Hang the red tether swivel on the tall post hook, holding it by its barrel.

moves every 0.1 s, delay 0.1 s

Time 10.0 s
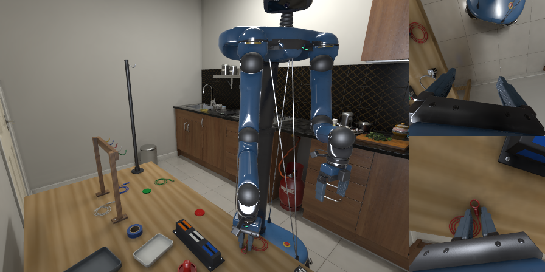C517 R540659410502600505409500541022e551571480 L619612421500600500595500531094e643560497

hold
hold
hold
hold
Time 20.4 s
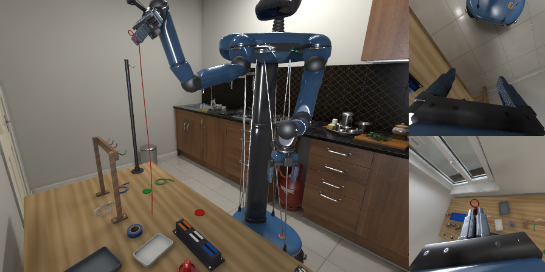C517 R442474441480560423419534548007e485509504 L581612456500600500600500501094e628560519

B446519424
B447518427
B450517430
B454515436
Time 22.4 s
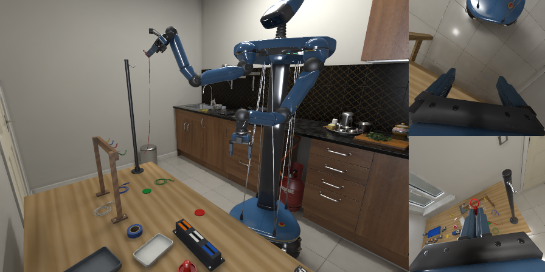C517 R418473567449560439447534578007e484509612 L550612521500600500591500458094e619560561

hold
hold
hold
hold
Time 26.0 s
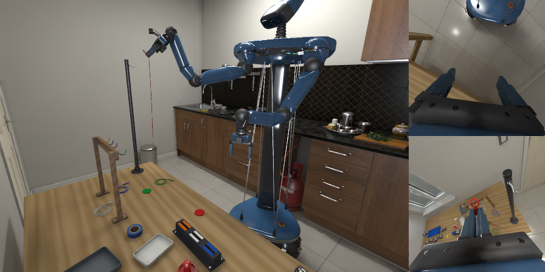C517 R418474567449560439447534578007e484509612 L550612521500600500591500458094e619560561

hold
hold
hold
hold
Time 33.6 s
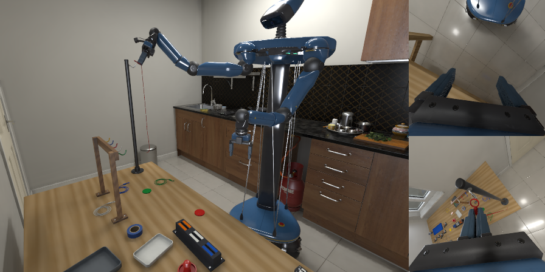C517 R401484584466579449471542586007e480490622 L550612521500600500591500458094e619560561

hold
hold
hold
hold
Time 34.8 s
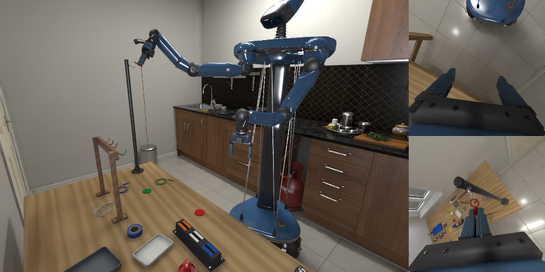C517 R401487583466579449471542586007e480492621 L550612521500600500591500458094e619560561

R500506496500501502500
R500505497499501504500
R500505498498502507500
R499506499497503510500
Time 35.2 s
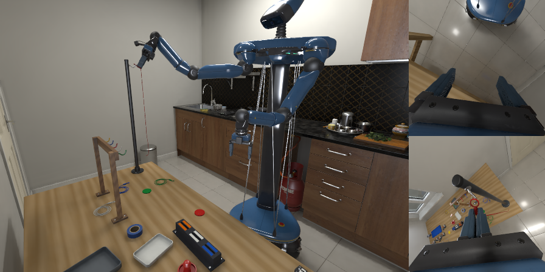C517 R400490581462577449470542586007e481497620 L550612521500600500591500458094e619560561

R498506499497503512500
R497506498497503512500
R496507497497503513500
R496507496496504515500
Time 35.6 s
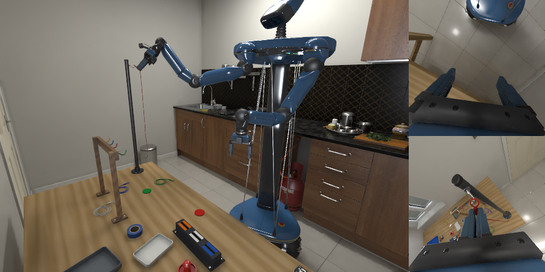C517 R399493580446566448467540585007e483511620 L550612521500600500591500458094e619560561

R495506496496504515500
R495505496496504514500
R496504497497503512500
R497503498498502508500
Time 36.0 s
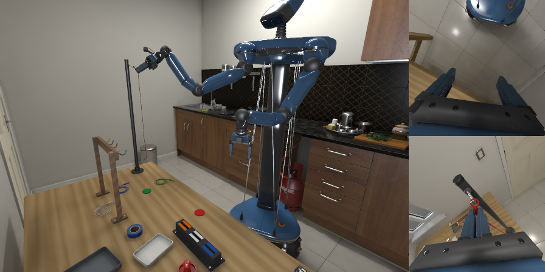C517 R397495578430550448463537585007e489525619 L550612521500600500591500458094e619560561

R498501499499501504500
hold
hold
hold
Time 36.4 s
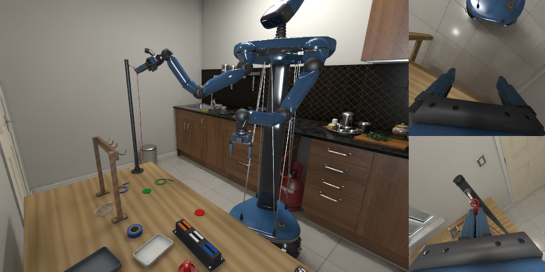C517 R396496578427545449462536585007e491529618 L550612521500600500591500458094e619560561

hold
hold
hold
hold
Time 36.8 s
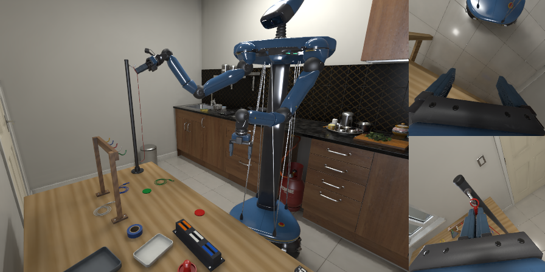C517 R396496578427545449462536585007e491529618 L550612521500600500591500458094e619560561

hold
hold
hold
hold
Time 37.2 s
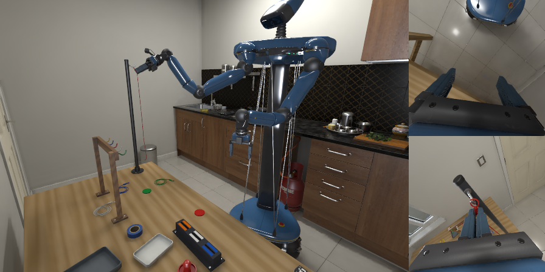C517 R396496578427545449462536585007e491529618 L550612521500600500591500458094e619560561

hold
hold
hold
hold
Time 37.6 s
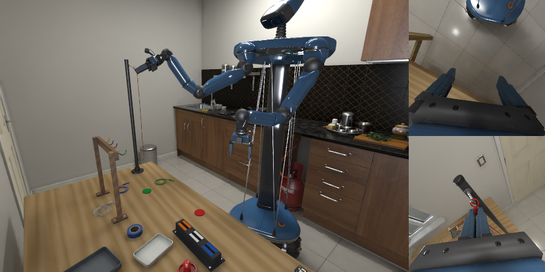C517 R396496578427545449462536585007e491529618 L550612521500600500591500458094e619560561

hold
hold
hold
hold
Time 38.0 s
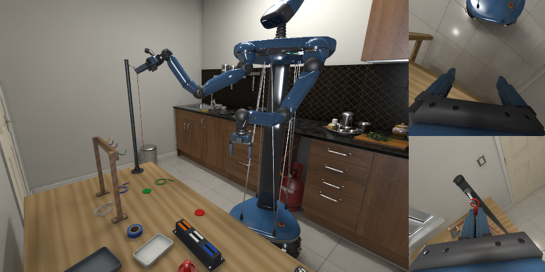C517 R396496578427545449462536585007e491529618 L550612521500600500591500458094e619560561

hold
hold
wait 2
R501499500500500500536
hold
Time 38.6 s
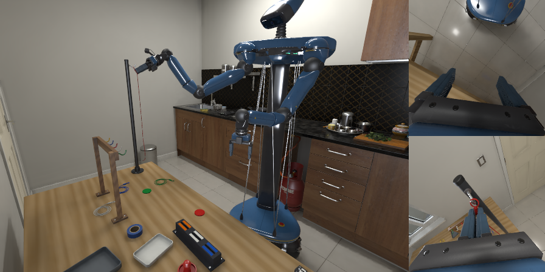C517 R396496578427545449462536585007e491529618 L550612521500600500591500458094e619560561

hold
hold
hold
hold
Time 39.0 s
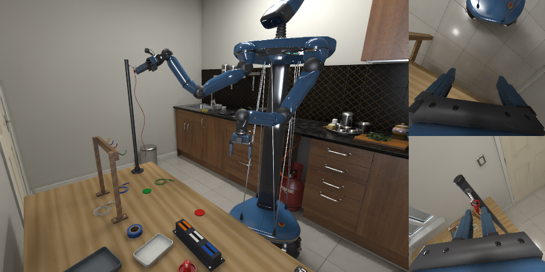C517 R396496578427545449462536585029e491529618 L550612521500600500591500458094e619560561

hold
hold
hold
R505501502
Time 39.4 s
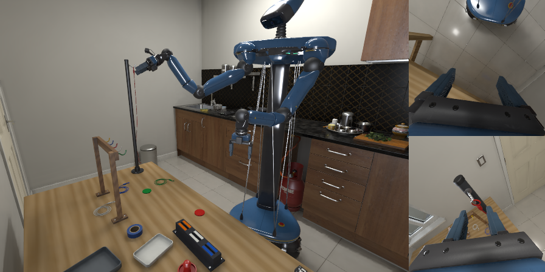C517 R396496578427545449462536585043e491529618 L550612521500600500591500458094e619560561

R512502505502499498500
R521503509504497496500
R528504512505496494500
R530506513506497493500
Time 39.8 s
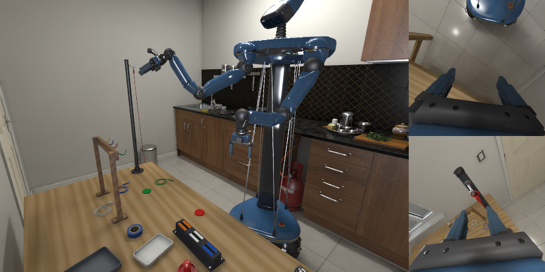C517 R403497581430550449461534586043e491531619 L550612521500600500591500458094e619560561

R528506512506497493500
R523505510505497494500
R517504507504498496500
R510502504503499497500
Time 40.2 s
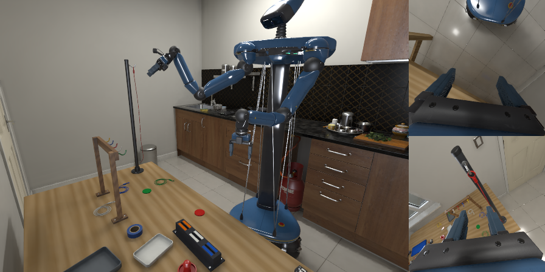C517 R414499585437560450461531587043e492533621 L550612521500600500591500458094e619560561

R504501502
hold
hold
hold
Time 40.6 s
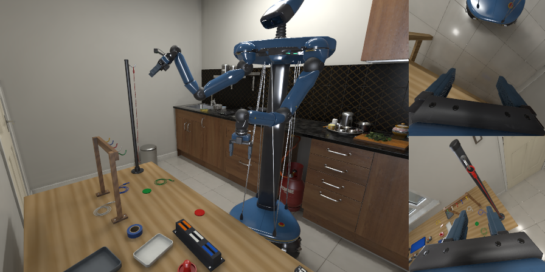C517 R416500586439562451461530587043e492533621 L550612521500600500591500458094e619560561

hold
hold
hold
hold
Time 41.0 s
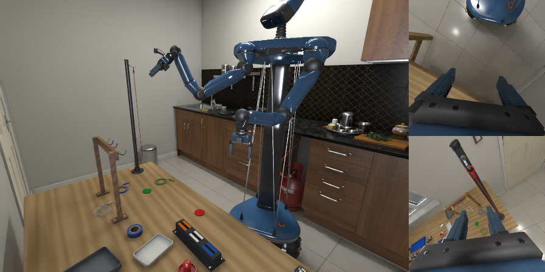C517 R416500586439562451461530587043e492532621 L550612521500600500591500458094e619560561

hold
hold
hold
hold
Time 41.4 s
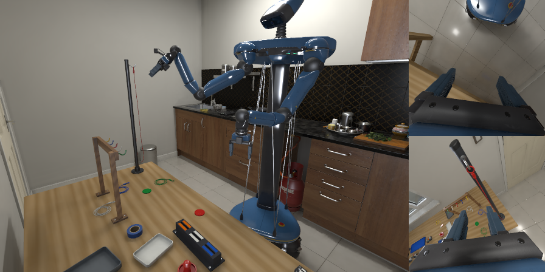C517 R416500586439562451461530587043e492532621 L550612521500600500591500458094e619560561

hold
hold
hold
hold
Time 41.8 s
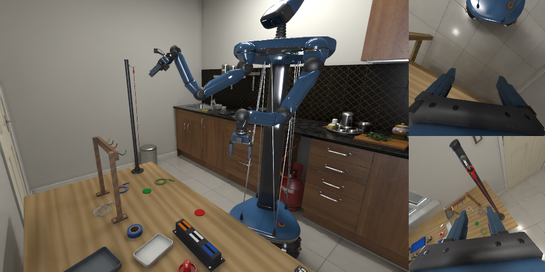C517 R416500586439562451461530587043e492532621 L550612521500600500591500458094e619560561

hold
hold
hold
hold
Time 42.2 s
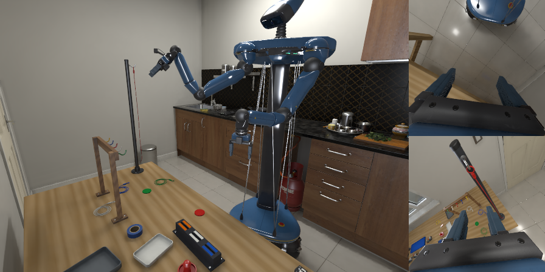C517 R416500586439562451461530587043e492532621 L550612521500600500591500458094e619560561

hold
hold
hold
hold
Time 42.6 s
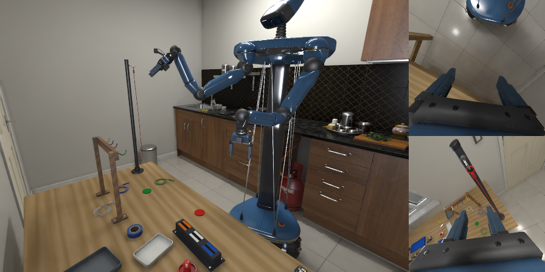C517 R416500586439562451461530587043e492532621 L550612521500600500591500458094e619560561

hold
hold
hold
hold
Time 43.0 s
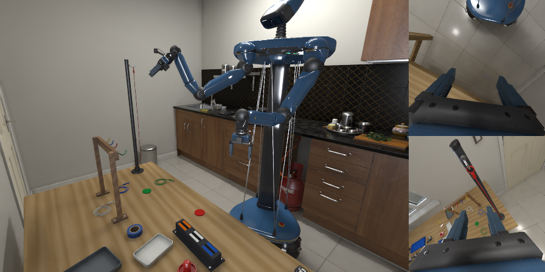C517 R416500586439562451461530587043e492532621 L550612521500600500591500458094e619560561

hold
hold
hold
hold
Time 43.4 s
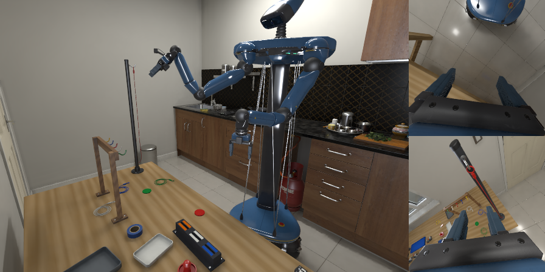C517 R416500586439562451461530587043e492532621 L550612521500600500591500458094e619560561

hold
hold
hold
hold
hold
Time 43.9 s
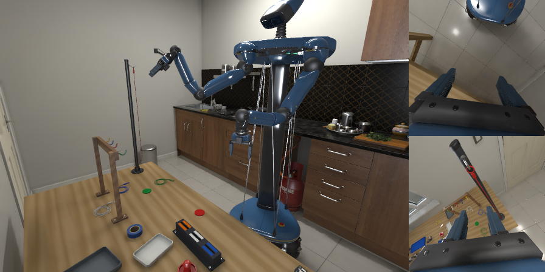C517 R416500586439562451461530587043e492532621 L550612521500600500591500458094e619560561

hold
hold
hold
hold
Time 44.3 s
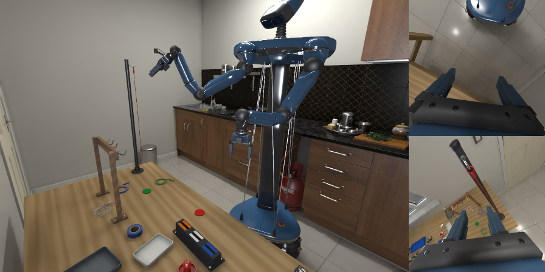C517 R416500586439562451461530587043e492532621 L550612521500600500591500458094e619560561

done
